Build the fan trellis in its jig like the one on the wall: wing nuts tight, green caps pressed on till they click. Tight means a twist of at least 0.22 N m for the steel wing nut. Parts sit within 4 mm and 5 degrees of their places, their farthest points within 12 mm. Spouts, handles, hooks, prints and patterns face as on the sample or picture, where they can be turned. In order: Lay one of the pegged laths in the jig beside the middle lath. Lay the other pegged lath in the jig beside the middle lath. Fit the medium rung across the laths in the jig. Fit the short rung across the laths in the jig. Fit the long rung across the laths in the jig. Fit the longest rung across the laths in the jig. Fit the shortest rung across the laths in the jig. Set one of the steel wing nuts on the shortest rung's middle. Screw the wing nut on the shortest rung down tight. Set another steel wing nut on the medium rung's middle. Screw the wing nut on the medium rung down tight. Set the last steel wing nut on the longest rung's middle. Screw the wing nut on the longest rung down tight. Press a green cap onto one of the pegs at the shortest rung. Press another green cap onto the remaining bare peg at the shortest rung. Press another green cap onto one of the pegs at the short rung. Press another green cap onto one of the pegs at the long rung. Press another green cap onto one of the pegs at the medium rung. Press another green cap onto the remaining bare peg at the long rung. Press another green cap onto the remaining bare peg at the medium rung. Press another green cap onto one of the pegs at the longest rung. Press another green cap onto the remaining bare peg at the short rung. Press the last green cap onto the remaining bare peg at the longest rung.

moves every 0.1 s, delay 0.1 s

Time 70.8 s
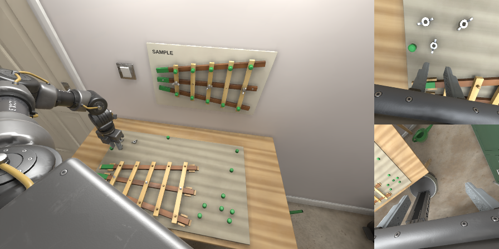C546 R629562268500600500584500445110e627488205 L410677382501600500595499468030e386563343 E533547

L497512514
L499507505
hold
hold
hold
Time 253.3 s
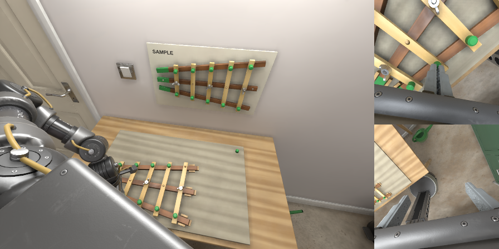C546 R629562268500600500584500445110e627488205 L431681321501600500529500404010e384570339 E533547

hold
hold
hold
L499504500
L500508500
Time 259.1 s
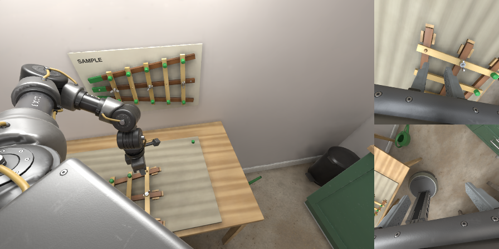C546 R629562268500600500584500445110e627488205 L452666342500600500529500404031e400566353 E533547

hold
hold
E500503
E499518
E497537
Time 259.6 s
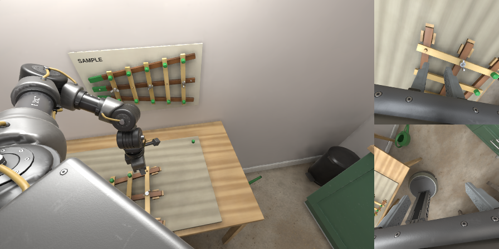C546 R629562268500600500584500445110e626488205 L452666343500600500529500404031e399566353 E533547

E497546
E497537
hold
hold
hold
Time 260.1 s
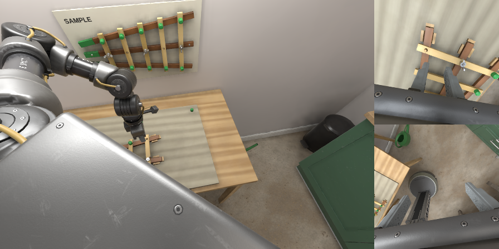C556 R629559272500600500584500446110e627485209 L450663344500600500531500405031e398563354 E532556

hold
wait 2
L505501505
L512502512
L524503524
L534505534
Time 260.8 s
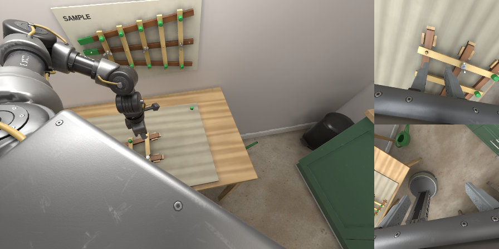C557 R629559272500600500584500446110e627485210 L452664347500600500531500405031e400563356 E532557

L542507542
L545508545
L546507546e550502517
L546507546
L546506547
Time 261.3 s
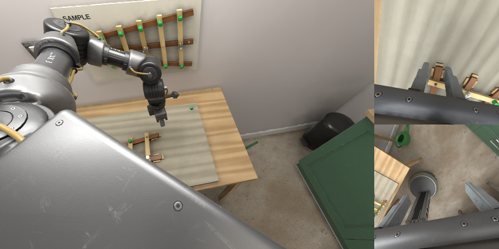C557 R629559272500600500584500446110e627485209 L472667366500600499531499405031e421566364 E532557

L545507546
L546507547
L545508545
L542511543
L536515537
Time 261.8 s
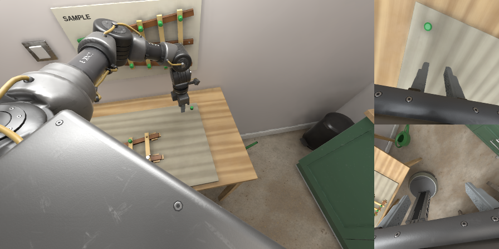C557 R629559272500600500584500446110e627485209 L496671390500600499531499405031e450569367 E532557

L524516526
L513514514
L504510506
hold
hold
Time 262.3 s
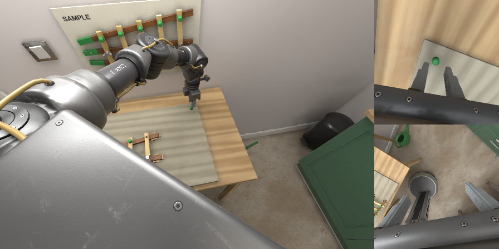C557 R629560272500600500584500446110e627485209 L507677401500600499531499405031e472576361 E532557

hold
hold
L500505500
L500511500
L499518500
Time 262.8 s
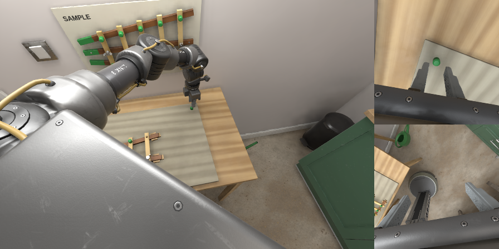C557 R629559272500600500584500446110e627485209 L507678401500600500531500405031e473577361 E532557

L499520501
L500519500
L501514500
L500508500
hold
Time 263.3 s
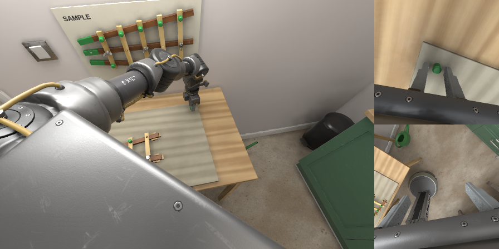C557 R629559272500600500584500446110e627485209 L507686401500600500531500405031e480585355 E532557

hold
L500500500501500500469
hold
hold
hold
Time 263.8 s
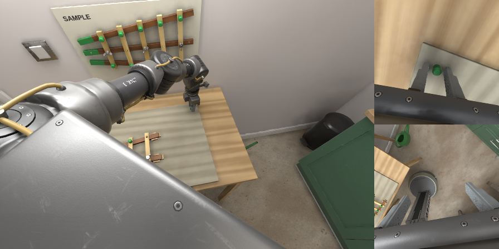C557 R629559272500600500584500446110e627485209 L507688402500600501531501405031e480585355 E532557

hold
hold
hold
hold
hold
hold
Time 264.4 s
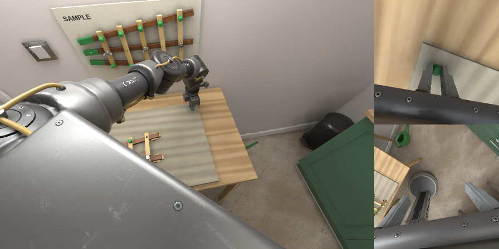C557 R629559272500600500584500446110e627485209 L507687402500600501531501405017e480585355 E532557

L500493499
L499485499
L499474500
L496470497499500500500
L486470488
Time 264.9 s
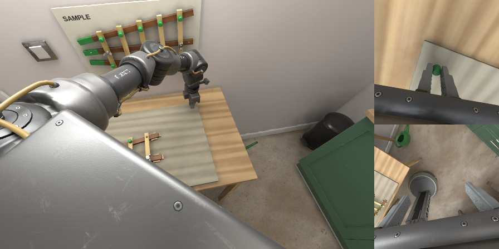C557 R629559272500600500584500446110e627485209 L507681401500600501531501405017e475580359 E532557

L473477476
L461487466
L454496460
L450501458
L450502457
